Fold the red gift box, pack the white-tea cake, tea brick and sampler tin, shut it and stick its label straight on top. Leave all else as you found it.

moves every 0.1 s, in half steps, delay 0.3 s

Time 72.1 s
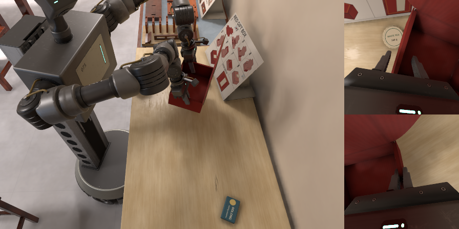C554 R519720423534593490470500405009e484629377 L530717482526596491480496402056e498633544

L489434556e444464548
L484450563e446484550
L485466554e455494542
L492482531e473494522
hold
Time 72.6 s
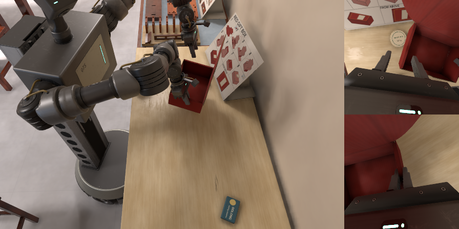C554 R519720423534593490470501405009e484629377 L528699492527596491480496402056e486623553

hold
hold
hold
hold
hold
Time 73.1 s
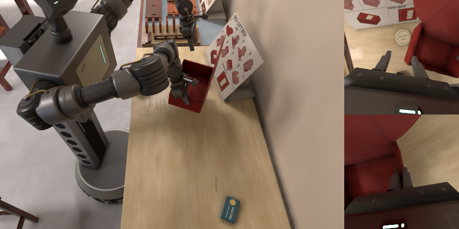C554 R520720423534593490470501405009e484629377 L527697496526596491480496402056e483622556

R497506478502494498500
R496514452501488496500
R495520430501482492500
R495524418499478492500e506500412
R495526416499476492500
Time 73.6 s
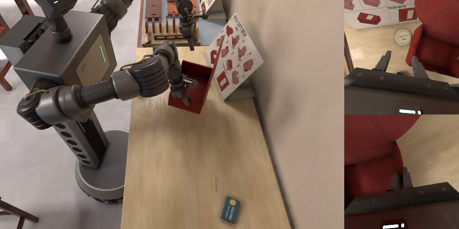C554 R519722418536593492474501403009e485629371 L527697496526596491480496402056e483622556

R493526418501476492500
R490532429501480494500
R492536441499486496500
R490544459
R490548473502498498500
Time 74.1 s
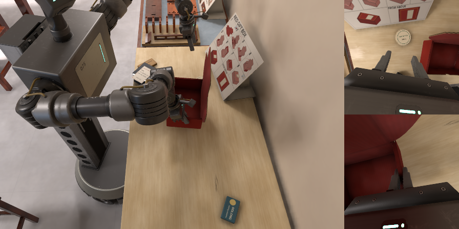C554 R517729397544590500495502400009e485632347 L527697496526596491480496402056e483622556

R492544483
R494534485
R497518492
Re500496502
hold
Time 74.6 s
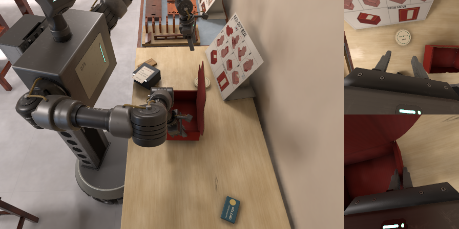C554 R515740390545589501499502400009e485640339 L527697496526596491480496402056e483622556

hold
hold
hold
R498504500
R498510500
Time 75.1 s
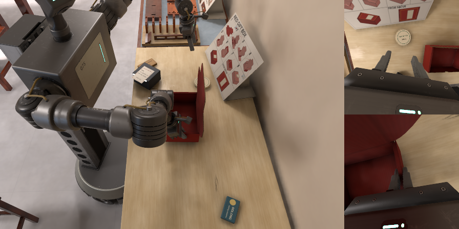C554 R515741389545589501498502400009e485641339 L527697496526596491480496402056e483622556

R500512500
R500512500
R500510500
R500508500500500500521
hold
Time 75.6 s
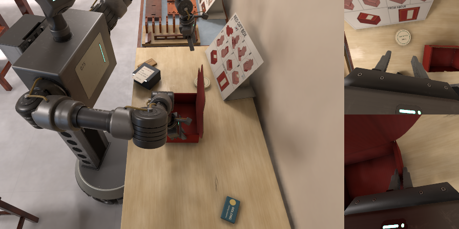C554 R515743389545589501498502400009e485643339 L527697496526596491480496402056e483622556

hold
hold
R500500498
hold
hold
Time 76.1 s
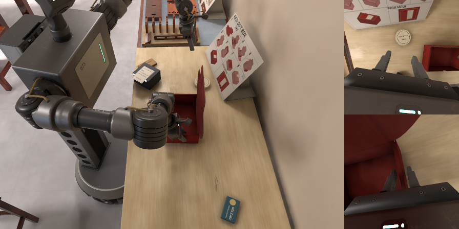C554 R515745389545589501498502400030e485645340 L527697496526596491480496402056e483622556

hold
R500482500 L488514487502508502500
R498460500 L476530473503520504500
R494436499 L462548459505534507500
R486422500 L451560450505544509500
R484432500 L456552455505538507500
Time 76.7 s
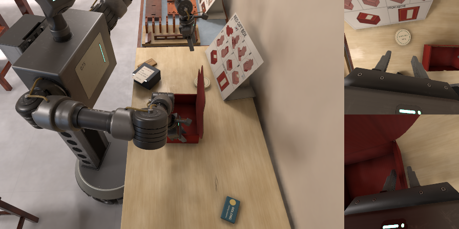C554 R515742389545589501498502400030e485641339 L526699494525596491476497403056e485622554

R484452500 L467538468503526506500
R490476499 L484520484
L495506495500504500500
R498500500
hold
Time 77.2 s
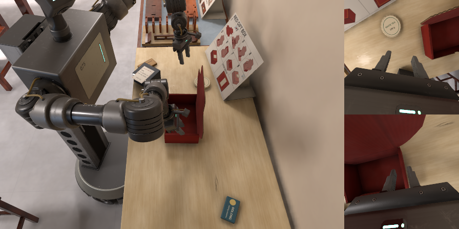C554 R512727389545589501499502400030e482630338 L516711484516598489449499414056e492625548

B499500501
B492500509
B478500523
R497496504 L495498505 B463499539
B453498552
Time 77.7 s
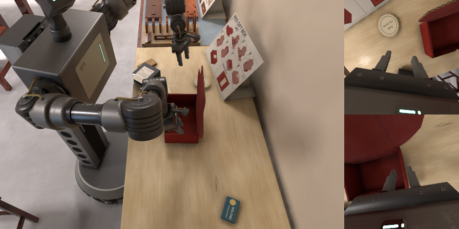C554 R511726389545589501499502400030e482629339 L515712484516598489448499415056e490625549

R487492508 L485494508 B447497559
B444497560
B448497553
R505504493500500500500 B457498545
B470499531
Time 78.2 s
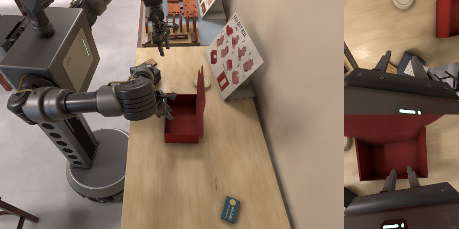C554 R493726416544589509516502401030e472629362 L480712509518598491463498407056e440626570

L506502497 B485499515
R508504497 L510504497
hold
hold
hold
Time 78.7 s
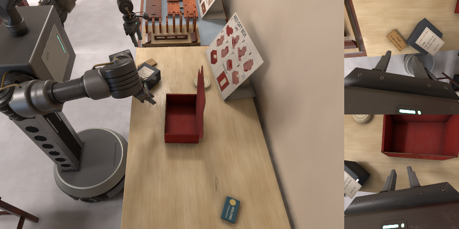C554 R477725431543589514528501404030e465629373 L452711522519598494475498403056e412626576

hold
hold
hold
hold
hold
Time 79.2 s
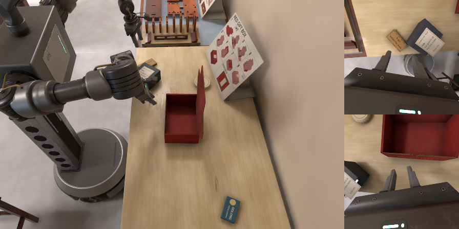C554 R478726430543589514528502404030e465629373 L453712521519598494475498403056e413626576

hold
L490514487500508502500 B500500500
L484530470503518504500
L476548453505536507500
L470558443507546509500
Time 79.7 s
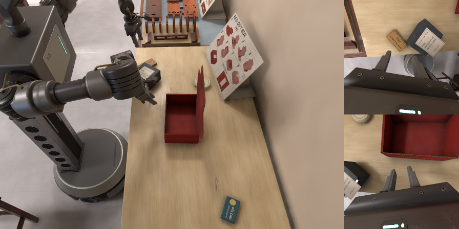C554 R478726430543589514528502404030e465629373 L454712521519598494475498403056e413626576

L471552449505540509500
L479538462503528506500
L489520481
L495506495500504500500
hold
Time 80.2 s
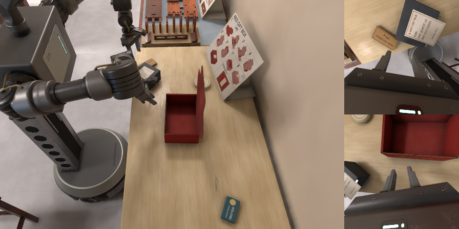C554 R478726430543589514528502404030e465629373 L447725509509599494445500416056e428631566

hold
hold
L502522500
L502546500e515528492
L504568499
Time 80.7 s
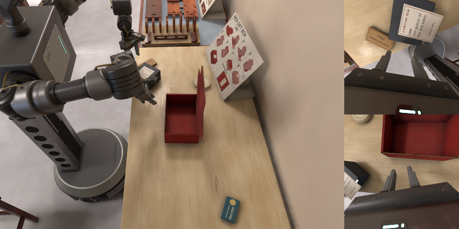C554 R478726430543589514528502404030e465629373 L446726507509599494442500418056e428632566

L504580497
L505578495
L509564495
L509546493
L509530493500502500500
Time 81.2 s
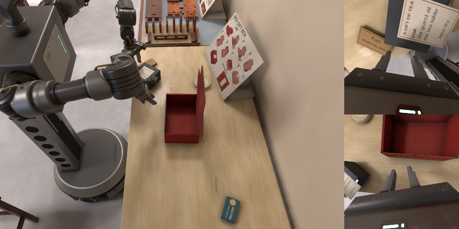C554 R478726430543589514528502404030e465629373 L447744507509599494442500418056e433645564

L511514490
L513504490
L517500492500506500500
L525498491500514498500
L534496483499520496500
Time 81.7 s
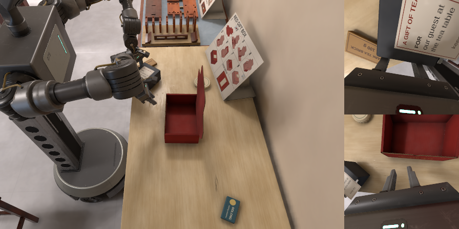C554 R478726430543589514528502404030e465629373 L450752505508600494442500419056e436651561

L541496478499524496500
R503502496 L545496474498528498500e517490478
L547496472498530498500
R500500500 L546496470497530496500
L544496466497530496500
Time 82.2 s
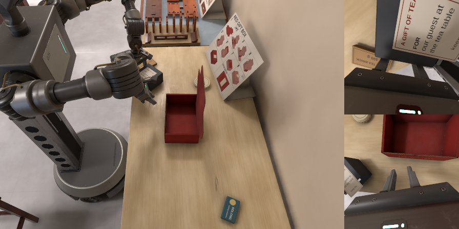C554 R478726430543589514528502404030e465629373 L456752503506600494429500430056e439650557

L544496464498532498500
L541496460496532499500
L539496459496528497500
L533496459496526497500
L529496462496522497500
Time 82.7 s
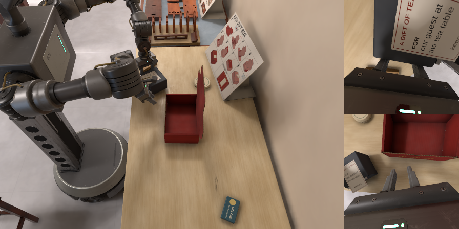C554 R478726430543589514528501404030e465629373 L465752498504600493414500449056e443649551

L520496469498518498500
L510492485498512498500
L504486499
L495468511
L492448519
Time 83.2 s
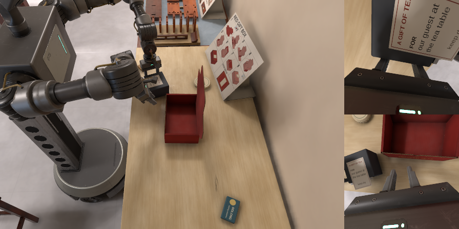C554 R478726430543589514528502404030e465629373 L471751492503600492406500466056e447649544

L491424521
L491410521e473432526
L494420515
L495442509
L499470504
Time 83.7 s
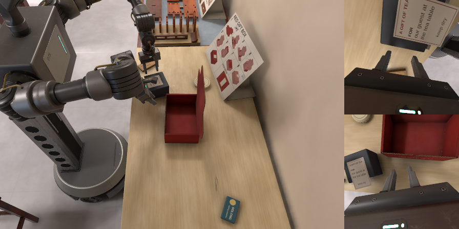C554 R478726430543589514528502404030e465629373 L470736496504599490406500466056e442637551

L500490502
hold
hold
hold
R525494493500508502510
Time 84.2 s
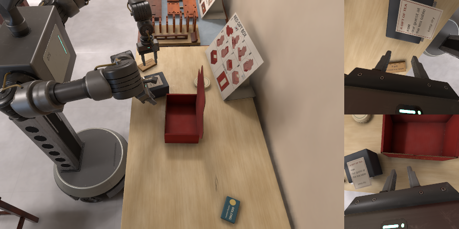C554 R478726430543589514528502404030e465629373 L469728497504599490406500466056e440632552

R556490484499518504530
R586486478499528504500
R600484475499536506538
R590484476499532506500
R568488483499524504500
R537492491
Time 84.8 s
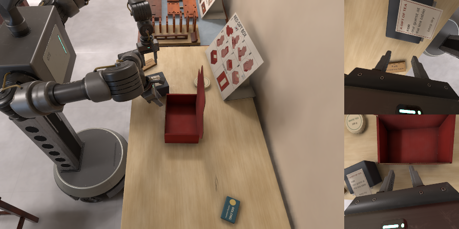C554 R492724426542591507513501401054e465629370 L469728497504599490406500466056e440632552

hold
hold
R500500500
B500500501
B500500509
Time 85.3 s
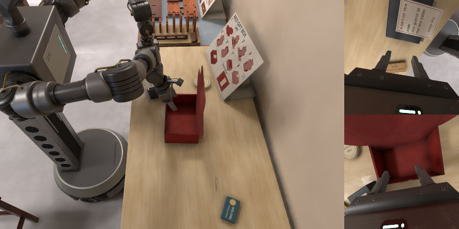C554 R504722423539592500499501400070e465630371 L469728497504599490406500466056e440632552

B499500525
B499500542
R497498506 L497500506 B498500555
B498500563
B498500566
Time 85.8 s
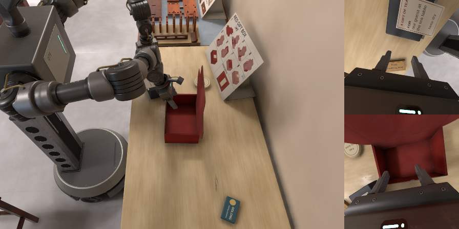C554 R504722430539592503504501400070e469630379 L466728503504600491408500462056e431632558

B498500563
R500500498 L500498498 B498500554
B499500542
L502498498 B500500526
R501500496 B502500510
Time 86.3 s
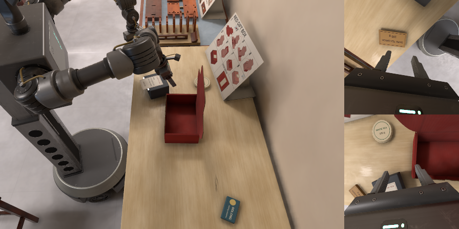C554 R500722464538592510525501403070e476630403 L447728526506599491418500443056e404632571

R503502494 L505500495 B512500501
L503500496 B528500498
B541500499
R511508507 B545500500
B540500501
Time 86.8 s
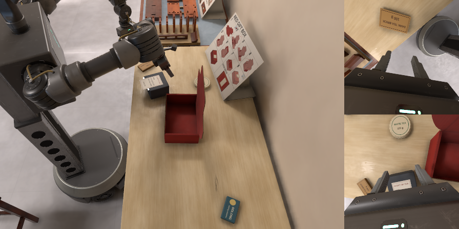C554 R499721477538592514533501406070e484630415 L441727534507599492423501436056e398632577

B528500501
hold
hold
hold
hold
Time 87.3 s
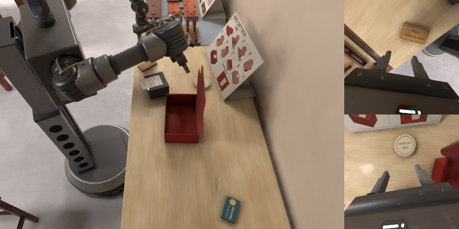C554 R519723486536592513533501406070e499629422 L461729544506599492423499436056e413632585

hold
hold
hold
hold
hold
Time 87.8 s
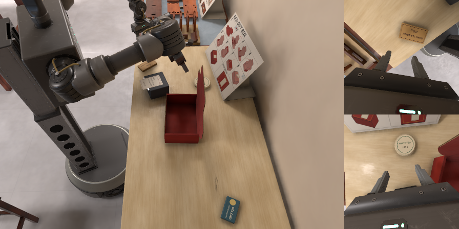C554 R517722485537592514533501406070e499630422 L459728543507599492423500436056e413632584

hold
R508506501500502500510
R531520504498508502500
R555534507499518504529
R582550509499528504500
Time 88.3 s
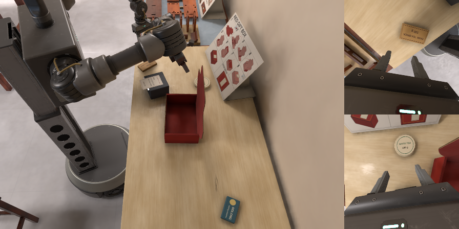C554 R517722485537592514533501406070e499630422 L459727543507599492423500436056e413632584

R598560511499534506515
R592556512499530506500
R572544509499524504500
R537522505500514500500
R512506500
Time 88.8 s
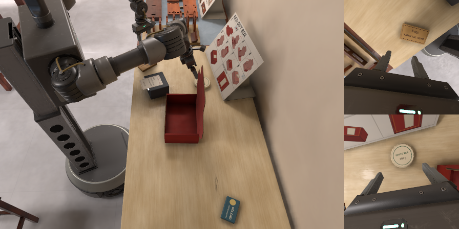C554 R537734487535594504511500401110e497645433 L459728543507599492423500436056e413632584

hold
hold
hold
hold
hold
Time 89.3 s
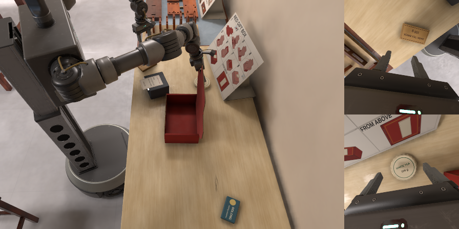C554 R543738488534594501503500400110e496649437 L459728543507599492423500436056e413632584

R500498500
R500510500
R500532498
R500552498
R500562498
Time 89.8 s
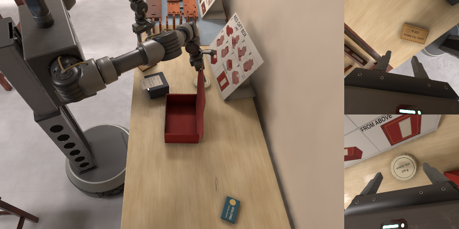C554 R544738488534594501503500400110e496649437 L459728543507599492423500436056e413632584

R500558498
R500544498
R500530500500498498500
R500522500
R500514498500500500500
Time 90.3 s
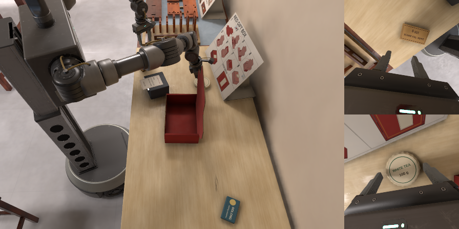C554 R544753488534594501503500400110e494660439 L460728543507599492423500436056e413632584

R500506500
hold
hold
R500498500500500500485
hold
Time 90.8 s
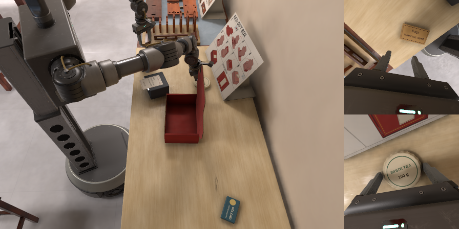C554 R544756488534594501504500400110e494663439 L460728543507599492423500436056e413632584

hold
hold
hold
hold
R500500500500500500493
R500500500500500500504
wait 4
R498482498 L500506486500478500505
R496460499 L502512471498452498513
R486434500500504500500e509442489 L502518457497426496500
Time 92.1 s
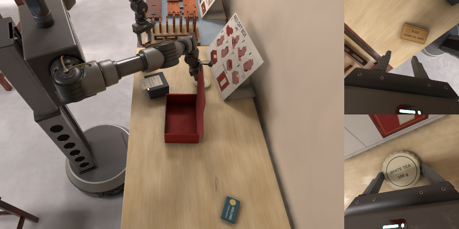C554 R544756488534594501503500400100e493662439 L459728543507599492423500436056e413632584

R464418499500510500500 L502520451499408496516
R429420499500518500500 L501522447499400496500
R404434493500528500500 L503522447499400494509e558514450
R406442472498542500500e494446501 L501524447499398496500
R416442447498556502500e492430497 L501522449501400496504
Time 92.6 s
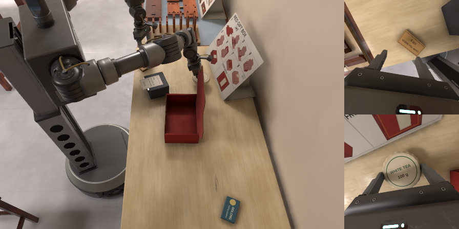C554 R538741488535594500499500400100e496648436 L460732533512599497473500404077e421637579

R431444418500570502500e490416489 L500518458501418496500
R440446397500578502500e491408475 L499514466501438496500
R446460384498574502500e493414463 L499506480502466498500
R454474379498564502500e505440447 L499502494500488500500
R459490376498554502500e519468429
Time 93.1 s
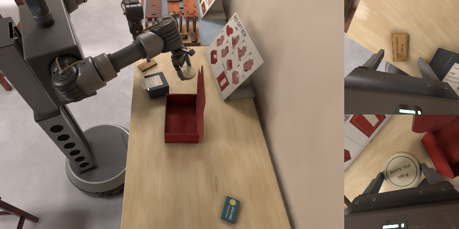C554 R516726475531594485452501412100e495629432 L461738521514599509554500416090e436640564

R463498374498548502500e518472423
R467504373498546502500e516478421
R469504371498548500500e520490409
R479506372498556500500e522504396
R490510376500560502500e519514388
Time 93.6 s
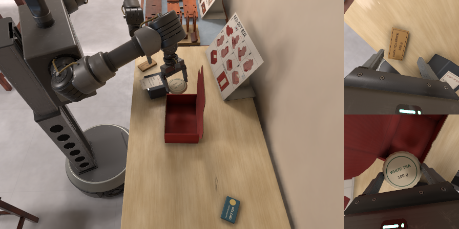C554 R505722443518594471415501448100e498618413 L461738519513599510562500421090e437641563

R496512394500556502500e513512397
R497510418500544500500
R498504456498524500500
hold
hold
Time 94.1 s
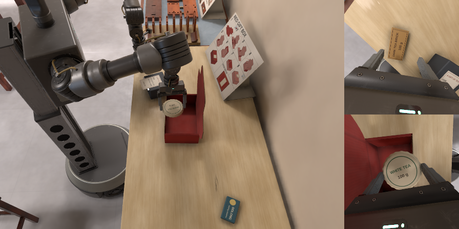C554 R501724412502594466400500495100e502620387 L461738519513599511562500421090e437641563

hold
hold
hold
hold
R520506499
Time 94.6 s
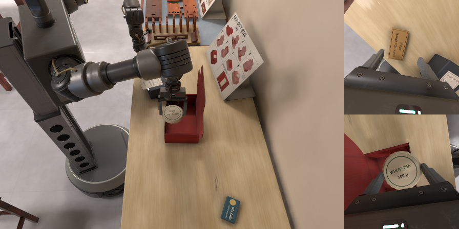C554 R501724408499594465400500502100e502620386 L460738519513599510562500421090e437641563

R542518500
R555536501
R553552501500498498500 L500504500
R534572499 L497522506
R512584500e519576504 L492542513500498500500
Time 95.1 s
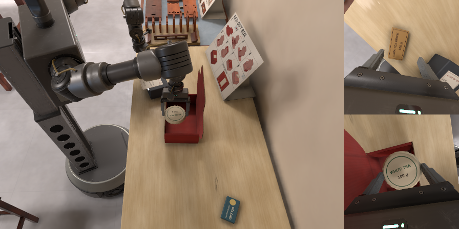C554 R507727408499594465400500502100e503624386 L460738519514599510562500421090e437641563

R500584500 L488558518500496500500
R500576500 L490562515
R500554500 L493552511
R498536500 L497538504
R498522500 L498526500
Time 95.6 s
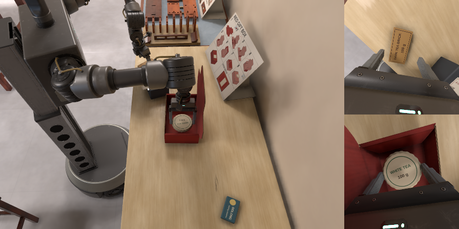C554 R513747408500594465400500501100e507642389 L459748522513599511563500422090e436650565

R498514498 L498520498
R500506500e501514492
Re501510492
hold
R500502500500500500510 L502500500500498500461
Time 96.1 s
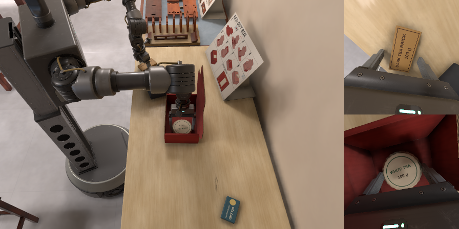C554 R513755408500594465400500501100e508647390 L458757523513599511563500422090e436656565

hold
L500500500500500500500
hold
hold
hold
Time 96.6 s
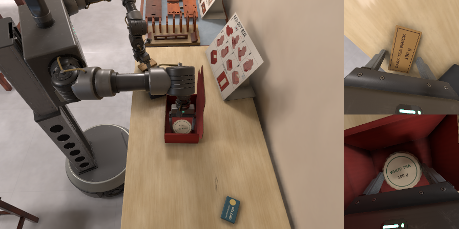C554 R513755408500594466400500501107e508648389 L458757523513599511564500423069e436656565

hold
L500500500500500500493
L500500500500500500504
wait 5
R500478500 L500486500
R500450500 L500466498
R498416500 L499440492500502500500
R494392499e487418480 L499420480500504500500e506432487
